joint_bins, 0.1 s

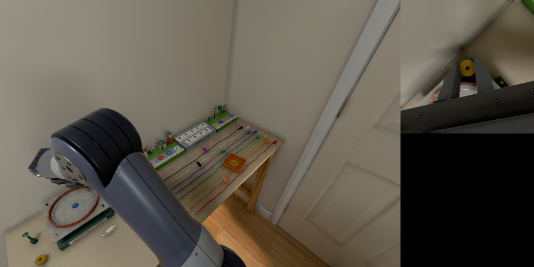R joints -22 40 77 -28 47 63, 616 138 869, 42 -21 -88, -43 -90 1, 24. Torso joints 390. Base. Camera 6 97 1428, 59 -52 -62, -66 -75 0

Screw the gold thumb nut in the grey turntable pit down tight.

125 138 110 127 156 165 31 128 128 128 128
